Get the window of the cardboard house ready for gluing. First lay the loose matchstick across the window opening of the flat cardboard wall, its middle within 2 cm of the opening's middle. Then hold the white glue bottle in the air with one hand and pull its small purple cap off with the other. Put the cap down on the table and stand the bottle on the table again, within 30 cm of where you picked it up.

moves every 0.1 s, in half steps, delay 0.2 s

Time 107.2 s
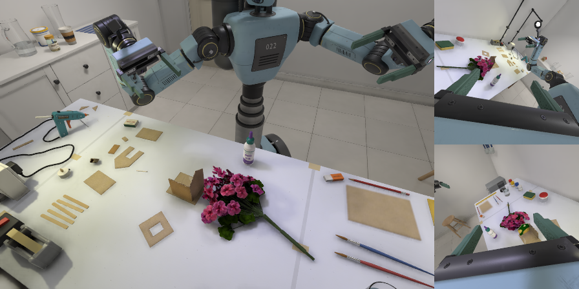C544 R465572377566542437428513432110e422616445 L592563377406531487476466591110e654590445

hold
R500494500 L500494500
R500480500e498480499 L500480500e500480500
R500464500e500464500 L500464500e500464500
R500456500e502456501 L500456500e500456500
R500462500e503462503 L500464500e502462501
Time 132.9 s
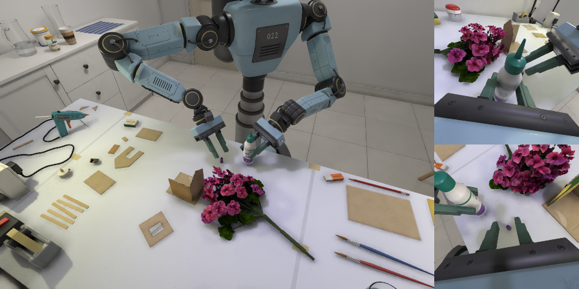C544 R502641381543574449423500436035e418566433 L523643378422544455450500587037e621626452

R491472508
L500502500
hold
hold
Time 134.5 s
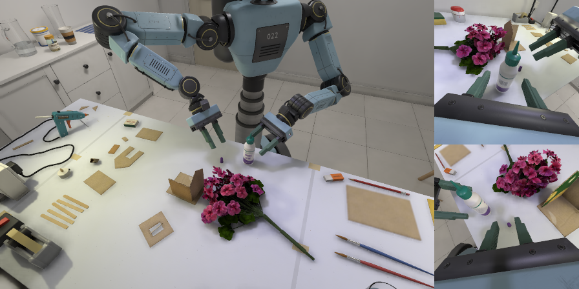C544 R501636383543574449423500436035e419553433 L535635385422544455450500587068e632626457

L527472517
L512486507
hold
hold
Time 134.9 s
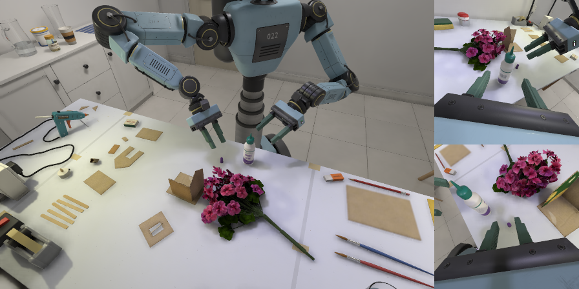C544 R501636383543574449423500436035e419553433 L540630388422544455450500587068e639625459

L500500500
hold
hold
hold
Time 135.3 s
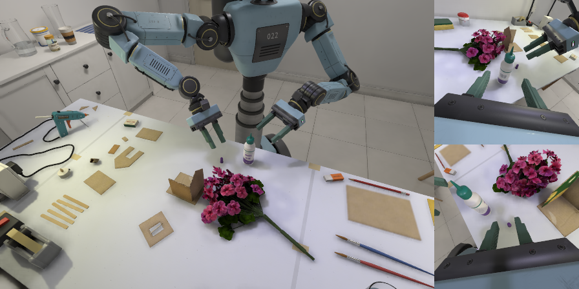C544 R501636383543574449423500436035e419553433 L540630388422544455450500587068e639624459

hold
hold
hold
hold
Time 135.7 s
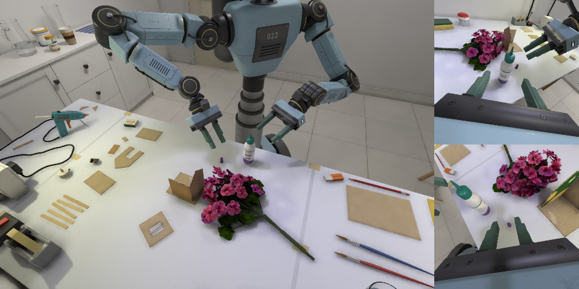C544 R501636383543574449423500436035e419553433 L540630388422544455450500587068e639624459

done
